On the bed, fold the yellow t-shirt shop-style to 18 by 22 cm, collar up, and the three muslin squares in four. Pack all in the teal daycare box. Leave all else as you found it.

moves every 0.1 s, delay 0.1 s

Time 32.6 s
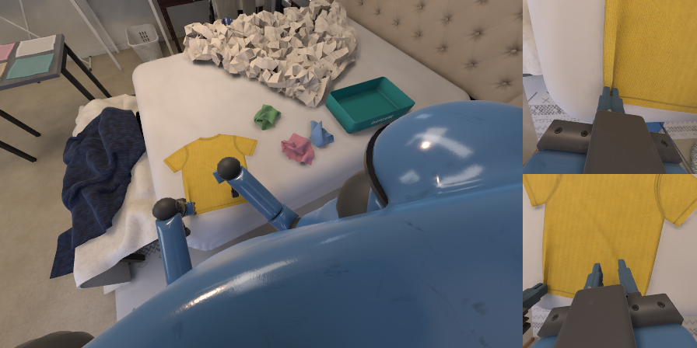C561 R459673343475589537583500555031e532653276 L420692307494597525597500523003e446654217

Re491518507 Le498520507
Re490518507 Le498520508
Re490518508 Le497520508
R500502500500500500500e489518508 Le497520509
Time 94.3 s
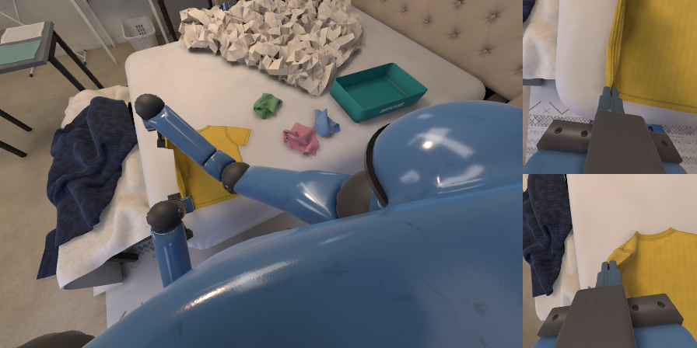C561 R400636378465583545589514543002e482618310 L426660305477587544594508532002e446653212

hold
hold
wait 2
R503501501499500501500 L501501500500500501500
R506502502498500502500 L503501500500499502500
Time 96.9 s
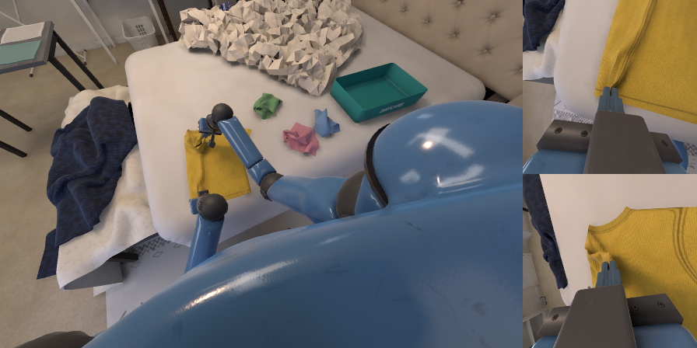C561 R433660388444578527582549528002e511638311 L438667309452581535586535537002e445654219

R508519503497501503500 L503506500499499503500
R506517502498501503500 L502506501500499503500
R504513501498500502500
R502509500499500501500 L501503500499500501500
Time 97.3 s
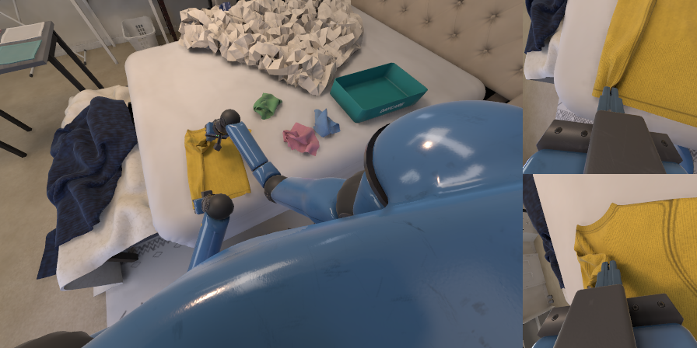C561 R436667389441577525581554525002e514640310 L439669309448579534584539538002e445654220

hold
R500502500
hold
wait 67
R498500499499500500510 L498501499500500500509
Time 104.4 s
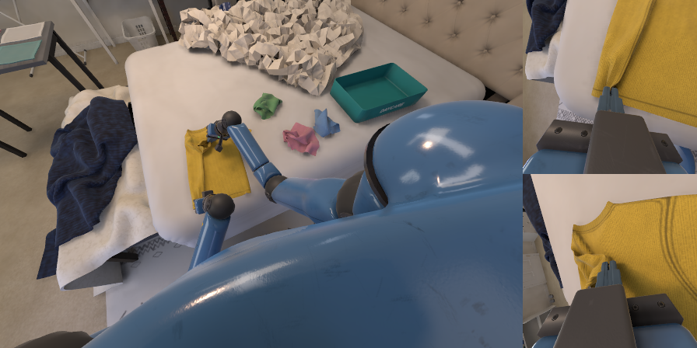C561 R437669389441577524580554524002e515640309 L440669309448579533584540538002e445654220

R498499499500500500517 L497500499500500500517
R503499501 L502500500
R509499503500501500514 L508500502501500500519
R513499505502502497500 L512500504501502497500
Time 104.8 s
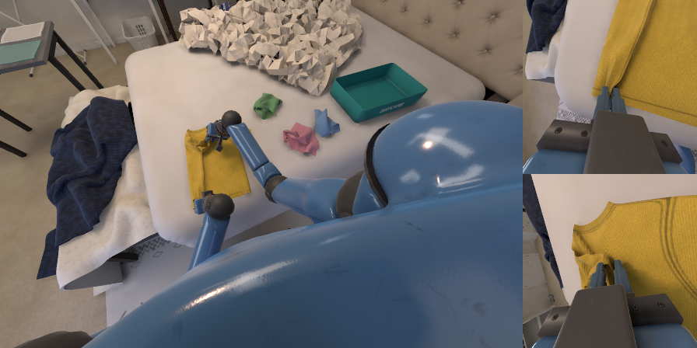C561 R437668389441577525580554524022e515640310 L440669309448579533584540538015e445654220

R514500505504502494500 L513500504501504495500
R514499504504502492500 L512500504502506494500
R514499504504502491500 L512500504502506493500
R514499504503502491500 L512500504501505493500
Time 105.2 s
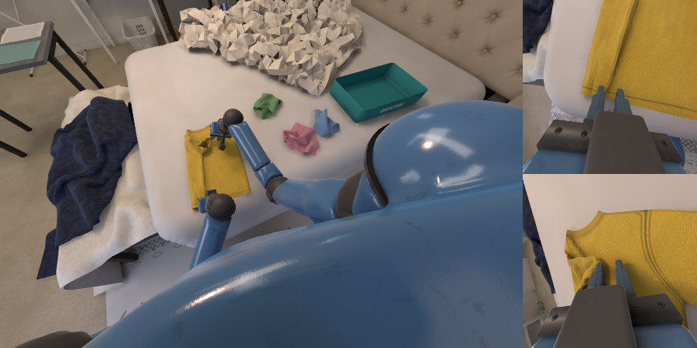C561 R443667391449580530586545524022e516640309 L445668311456581538589532533021e445654220

R514498505502502491503 L512499504501505494503
R514497505502501492500 L512498504501505494500
R513497504501501492500 L511498504501505494500
R513497504501501492500 L511498504501505494500
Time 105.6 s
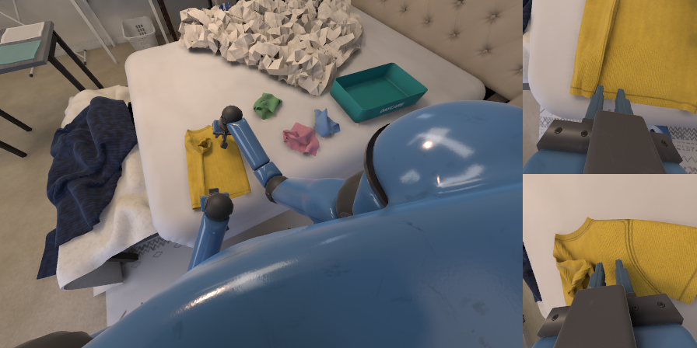C561 R450665393462586534592532523025e515640310 L451667313469585543594522525024e445654220

R513496505502501492500 L511498504501505494500
R514496505501501492500 L511498503500506494500
R514496504501501492500 L511497503500506494500
R513495504501501492500 L510496504501505494500
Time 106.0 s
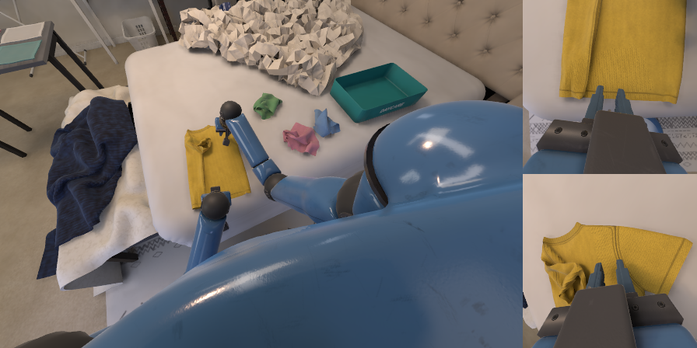C561 R456663395471589536595522523025e514639311 L455666314479587545597514518024e445654221

R512494504501501492500 L510496504501505495500
R513494505500500492500 L510497503500505495500
R513495504500500492500 L509496503500505494500
R512495504500501492500 L508496503500505495500
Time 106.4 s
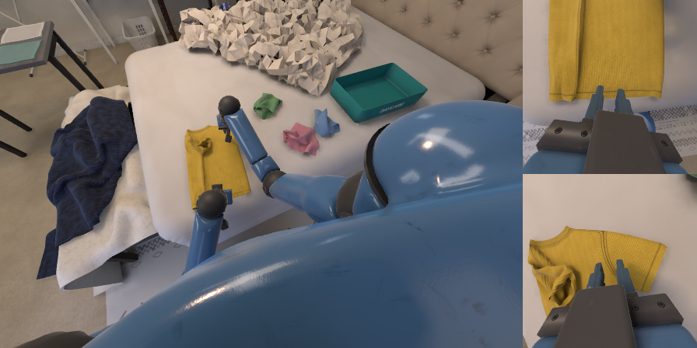C561 R461661397482591537597510522025e513637313 L460664316490588547599506511024e446654222

R510494503500500493500 L507497502500504496500
R507496502499500495500 L505498501500503497500
R505499502499500497500 L503499501500502498500
R502500501
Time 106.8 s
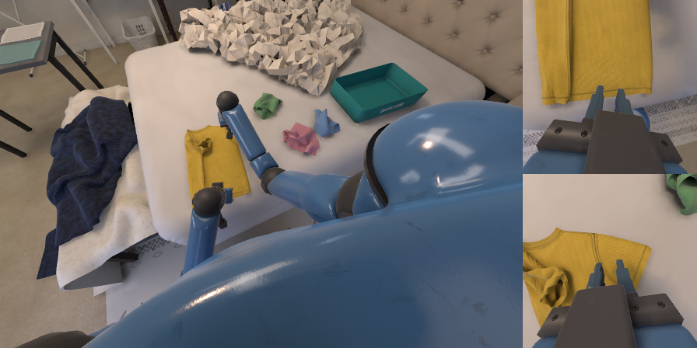C561 R465658398491593536598501522025e512635315 L463662317497588547600500505024e446654223

hold
L500501500
R500501500
hold
R497500498500499500500 L500501500500501500500
R494498496501498500503 L501501500500502500500
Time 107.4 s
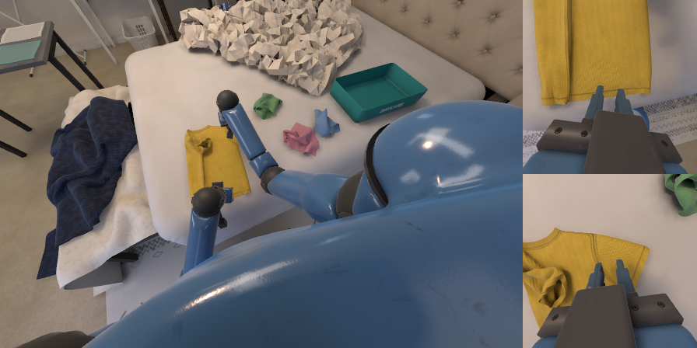C561 R465658398491593536597501523025e511635315 L463662317498588547600500504024e446654224

R489497493501496500500 L501501500500503500500
R484497491500494500504 L502501500500504500500
R481496489500493500500 L503501500499504500500
R480496488501492500500 L503501501499505500500
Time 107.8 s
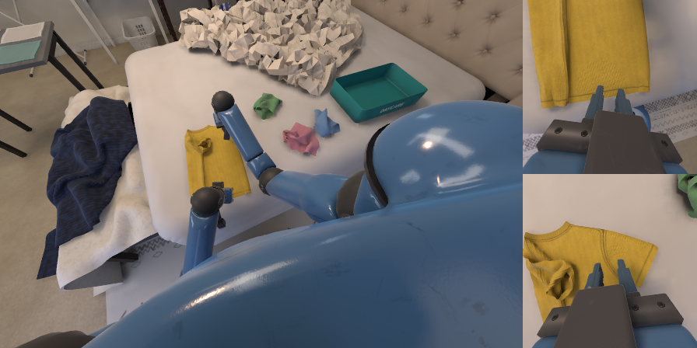C561 R460656395489593536596500529029e510635315 L463662317500588547600500500024e446654224

R479496487501492500500 L503501501499506500500
R478497487501492500500 L503501500500505500500
R478499488501492500500 L503501500500505500500
R479500488500492500503 L502501501499506500500
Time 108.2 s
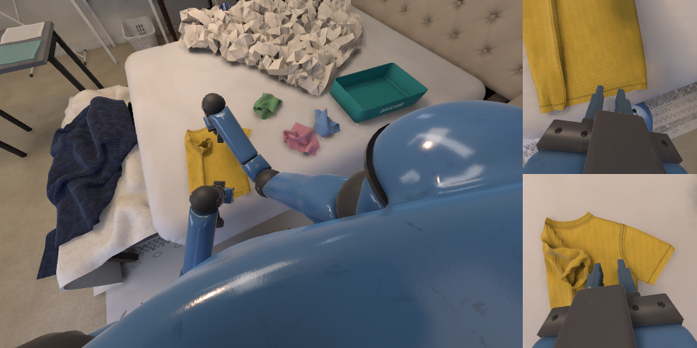C561 R450654390484592536591500541029e506635313 L465662317504589546600500492024e446654225

R479501488500492500500 L502501501499506500500
R479502487501492501500 L503501501499505500500
R479503487501492501500 L503501501500505500500
R478503488500492500500 L503501501500506500500
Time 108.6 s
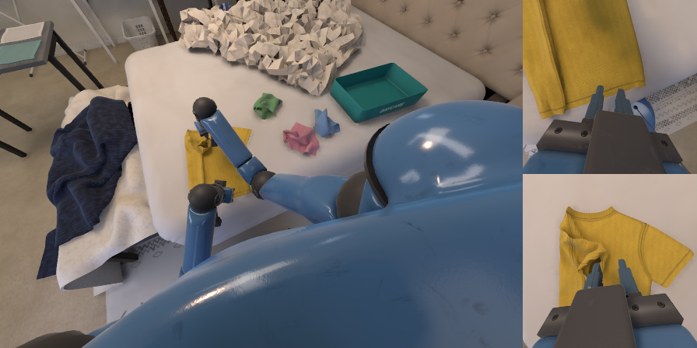C561 R440655383479592534585500553032e503634310 L466662318508589544598500482024e446654226

R478504488500492500500 L503501500500506500500
R478505488500492501500 L503501501499506500500
R480506489500493501500 L502501501499505500500
R483505491501494500503 L502501501500504500500
